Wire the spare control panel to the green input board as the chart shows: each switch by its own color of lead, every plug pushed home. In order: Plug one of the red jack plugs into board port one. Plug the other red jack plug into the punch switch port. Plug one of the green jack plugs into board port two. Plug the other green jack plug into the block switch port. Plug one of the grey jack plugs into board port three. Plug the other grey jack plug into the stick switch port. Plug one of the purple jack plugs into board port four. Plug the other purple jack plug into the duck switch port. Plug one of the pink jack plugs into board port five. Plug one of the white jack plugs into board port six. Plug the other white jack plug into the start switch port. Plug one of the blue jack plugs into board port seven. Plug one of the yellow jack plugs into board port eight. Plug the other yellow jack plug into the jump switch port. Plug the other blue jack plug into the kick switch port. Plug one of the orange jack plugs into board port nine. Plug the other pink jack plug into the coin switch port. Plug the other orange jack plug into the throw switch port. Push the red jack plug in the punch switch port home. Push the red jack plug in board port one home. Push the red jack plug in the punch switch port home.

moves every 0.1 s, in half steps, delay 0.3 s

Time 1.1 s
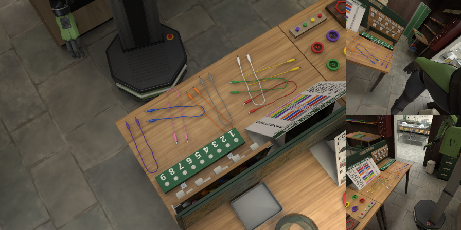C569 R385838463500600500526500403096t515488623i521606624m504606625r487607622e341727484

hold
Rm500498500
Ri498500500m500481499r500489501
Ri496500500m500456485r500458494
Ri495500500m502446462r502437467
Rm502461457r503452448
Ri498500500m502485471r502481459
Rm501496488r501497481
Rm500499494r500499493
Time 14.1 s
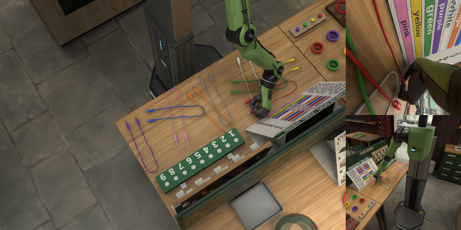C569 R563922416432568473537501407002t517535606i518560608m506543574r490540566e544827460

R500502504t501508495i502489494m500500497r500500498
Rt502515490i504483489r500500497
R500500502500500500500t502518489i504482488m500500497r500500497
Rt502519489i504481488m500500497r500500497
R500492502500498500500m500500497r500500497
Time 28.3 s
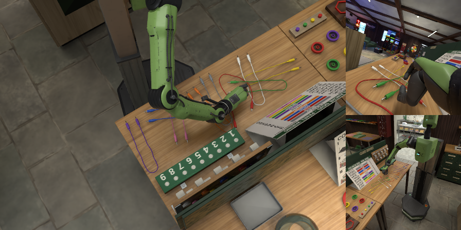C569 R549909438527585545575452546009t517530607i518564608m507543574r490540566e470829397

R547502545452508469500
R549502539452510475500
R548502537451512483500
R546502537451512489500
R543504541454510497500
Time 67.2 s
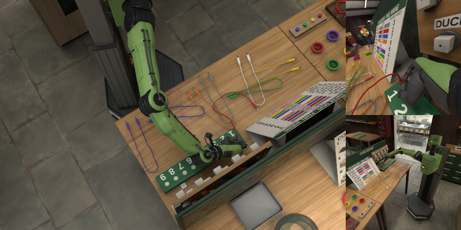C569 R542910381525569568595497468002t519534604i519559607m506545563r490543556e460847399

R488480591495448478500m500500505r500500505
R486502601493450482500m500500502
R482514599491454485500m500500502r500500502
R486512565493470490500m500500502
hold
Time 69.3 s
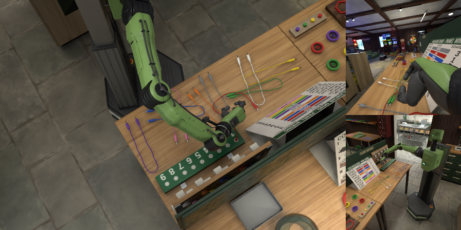C569 R537883410496568573591472531008t518530606i518564608m506543574r490540566e464828399

R498452502e500456500
R498452502e500456500
R498454502e500456500
R498454502e500456500
R498452502e500456500
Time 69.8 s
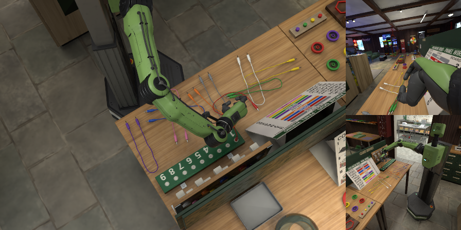C569 R537870410496568573591472531008t518530606i518564608m506543574r490540566e464815399

R498452500e500456500
R498452500e500456500
R498452502e500456500
R498454502e500456500
R498460502e498458500
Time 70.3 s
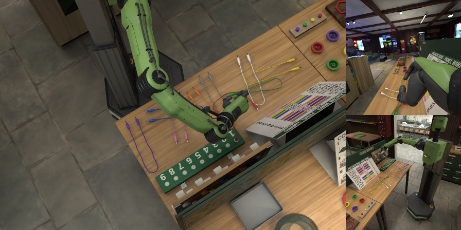C569 R537858410496568573591472531008t518530606i518564608m506543574r490540566e464803399

R498468502e496464500
R498480502e498476500
R500490500
hold
R502498500
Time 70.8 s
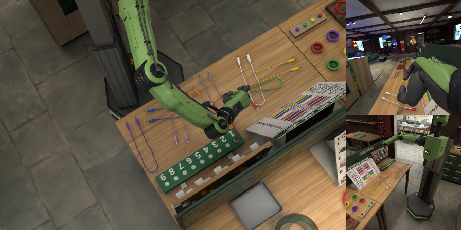C569 R537847410497569573591472531008t518530606i518564608m506543574r490540566e463791399

hold
hold
R514522495491508479500
R529548490481516457500
R537562488475520452500
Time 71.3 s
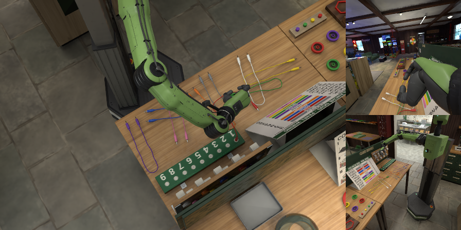C569 R537846410497569573591472531008t518530606i518564608m506543574r490540566e463790399

R541562487471522454500
R545562489467524456500
R547562489463526460500
R548564491462528466500
R547564489458530471500
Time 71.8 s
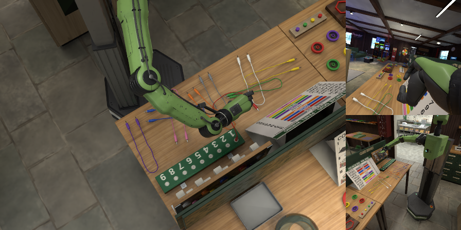C569 R548861407537577552579444526008t518530606i518564608m506543574r490540566e456805401

R548564491454530477500
R546566493453530481500
R542564497451530489500
R538564500452530497500
R532562506452528505500
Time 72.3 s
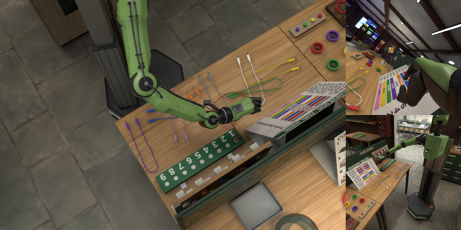C569 R560876403563577513571437530008t518530606i518564608m506543574r490540566e453820406

R527562510453524511500
R521560519453520519500
R516558527454518527500
R508554536456512533500
R505550544460508539500
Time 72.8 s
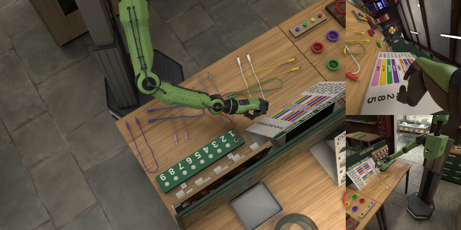C569 R569893402558573464581454536008t518530606i518564608m506543574r490540566e455838418

R499546552465502542500
R496540558469496546500
R492530561473492546500
R492522555480490539500
R492512535490494525500
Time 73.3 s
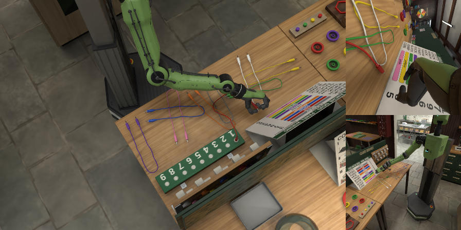C569 R570907412530569435592498540008t518530606i518564608m506543574r490540566e463851434

hold
hold
hold
hold
R500510502503490484500
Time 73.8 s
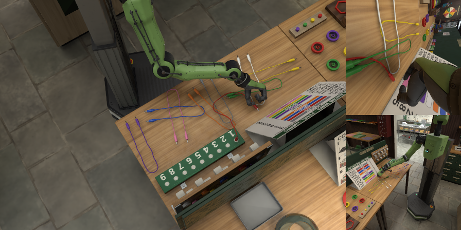C569 R568911420517567427587524543008t518530606i518564608m506543574r490540566e468856444

R498520504506480468500
R494528502508478465500
R494532502508480469500
R496534502505486482500
R498534502
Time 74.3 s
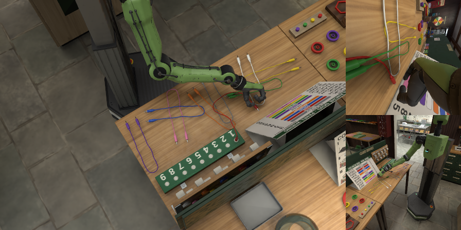C569 R568914421533565432585510551008t518530606i518564608m506543574r490540566e464856442

R500526502
R500520502
hold
Ri500501500
hold
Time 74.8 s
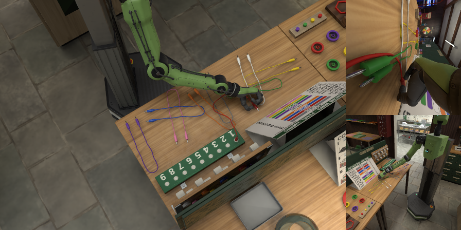C569 R568921422546562436582499558008t518530606i518563608m506543574r490540566e462858444

Ri500501500
hold
Ri500502501
hold
hold
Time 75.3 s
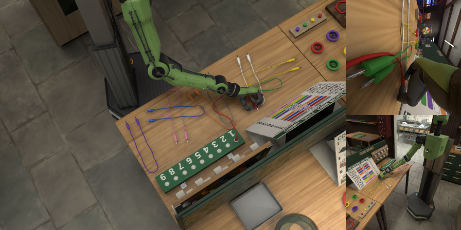C569 R568921422546562437581499558008t518530606i518563607m506543574r490540566e463858444

R498510500i500502501
R498512500i500502502
hold
hold
hold
hold
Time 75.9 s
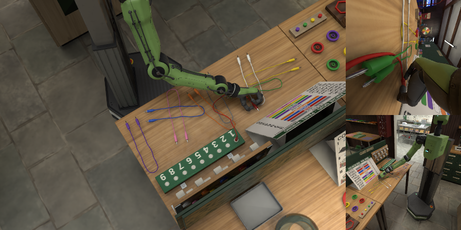C569 R568922422546562437581499558008t517530606i518564607m506543574r490540566e463858444

hold
R496512500i499503502
R494514500
R494514500
hold
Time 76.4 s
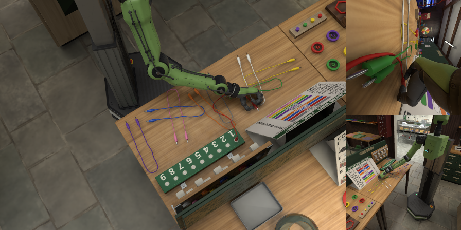C569 R568921422546562437581499558008t517530606i518563607m506543574r490540566e463858444

hold
R496514502t500504500i500497501
Rt500505500i501495500
Ri501494500
Ri501494499
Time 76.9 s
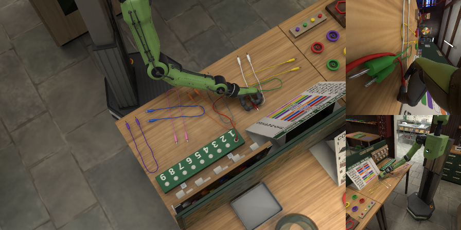C569 R568921422547562437581498558008t517531606i518564608m506543574r490540566e462858444

Rt500497500i501494499
Ri500498499
Rt500503498i501494497m500500499
Rt502512494i503487492m500500497r500500497
Rt502518490i504481488m500500497
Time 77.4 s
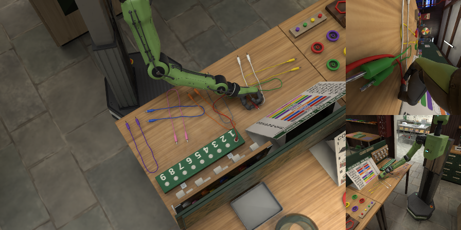C569 R569921422547562437581498558004t517533606i518560609m506543574r490540566e463858444

Rt502517491i504481488m500500497r500500497
Rm500500497r500500497
Ri504480487m500500497
Rt503517490m500500497r500500497
Ri505479486m500500497r500501497
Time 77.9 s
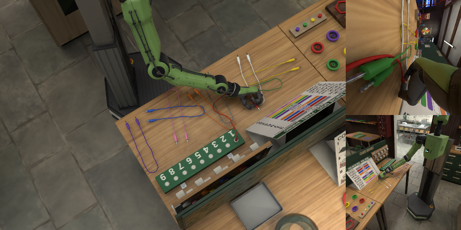C569 R569921422547562437581498558000t518537605i518559608m506543570r490540562e463858444

hold
R490514497m500500497r500501498
hold
hold
R492512497m500501499r500501499
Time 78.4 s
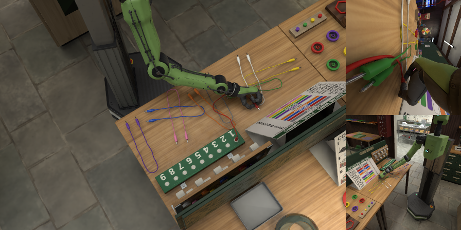C569 R569921422547562437581498558000t518537605i518559608m507543565r490541557e462858444

hold
R492510495
R492500495
R492486497
R496464498t502518488i505479486m500501500r500501500
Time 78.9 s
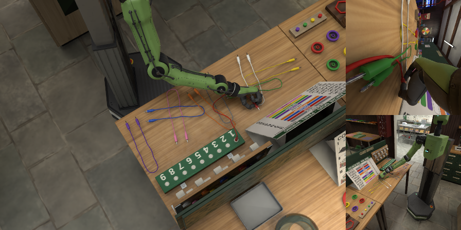C569 R568921422546562437581498558000t518537605i518559608m507544563r490543556e462858444

R500446498
R500460500
R500484502500500500500
hold
hold
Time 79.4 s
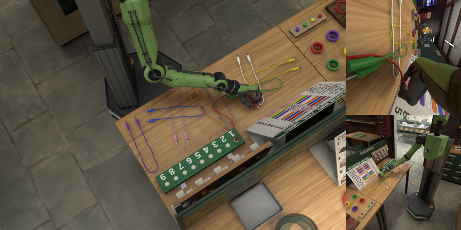C569 R567913422545562436582500558000t518537606i518558609m507545563r490543556e459856440

hold
hold
R485516485504506504500
R470530470508512505500
R468532468508512505500
R476524475506508504500
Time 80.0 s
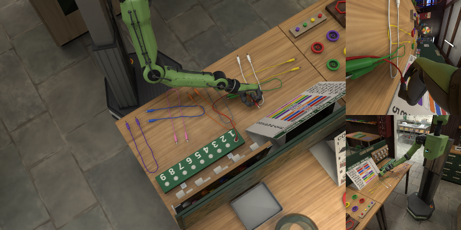C569 R567913422545562436582500558000t518537606i518558609m507545563r490543556e458856439

R487522487504506504500
R494520496
R500516502
R500514502
hold
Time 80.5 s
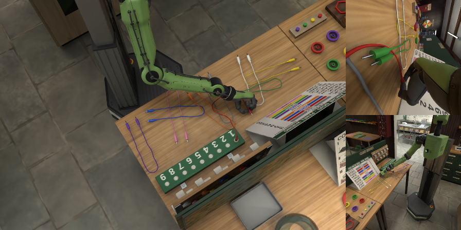C569 R561920415537568437586500551000t518537606i518558609m507545563r490543556e457855438

hold
hold
R500512498t501510495i502489494
Rt501500500i500499500
Rt500498500i500501500
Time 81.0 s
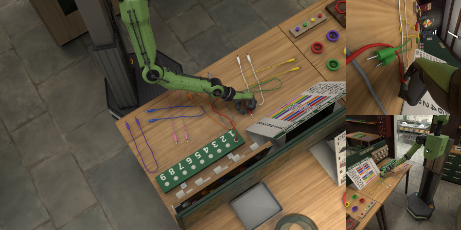C569 R561921416537568437586499550000t517536605i518558609m507545563r490543556e458856439

Rt501497500i500503500
Rt501496501i500505500
R500508498t501495502i499508501m500499503r500499502
Rt500496501i499508501m500499507r500499505
Rm500498507r500499505
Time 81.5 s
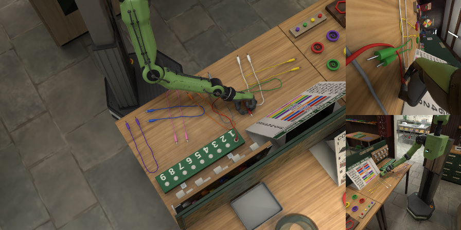C569 R561922416537568437586500550002t517534605i518558608m507545563r490543556e458856439

Rt501497501i499504501m500500506r500499505
Rm500500504r500499504
Rm500500503r500498504
Rt501502500i500498500
Rt502509497i502491497m500500499r500500499
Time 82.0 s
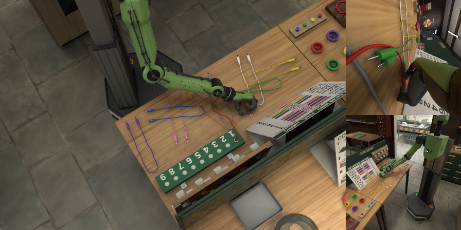C569 R561922416537568437586500550009t517530606i518565607m507544572r490542563e458856439

R500508498t502516493i503485493m500500497r500500497
Rt503519491i504483490m500500497
Ri502486493m500500497r500500497
Rm500500497r500500497
Rt503516491i503484492m500500497
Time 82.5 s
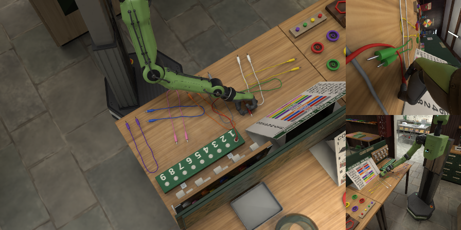C569 R561922416537568437586500550001t518535604i519559605m507543572r490541564e458856439

Rt502517490i500483491m500500497r500501497
R496510498t502517489m500500497
hold
R500506496i504483489m500501497r500501498
R498504496
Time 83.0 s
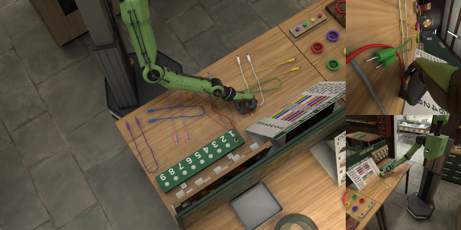C569 R561922416537568437586499550000t517537605i518559607m507543567r490541559e458856439

R498502496
R500492496
R500480496498500500500
R500458500t503516489i504484490m500501499r500501499
R500446502500500498500t502512492i502488493
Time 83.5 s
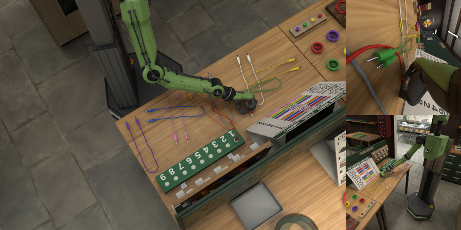C569 R561922416537568437586500550000t517537606i518559607m507544563r490542556e458856439

R500460500t501508495i501492496m500501499r500501499
Rt501507495
hold
Ri501493496
Rt501509495i501492496
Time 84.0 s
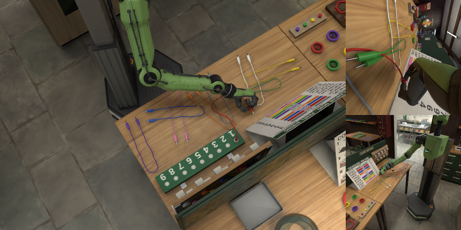C569 R561913415537568436587499550001t518536606i518559607m507546562r490543555e454853434

hold
R498512502
R496538504500498502500
R494546504
R496536502
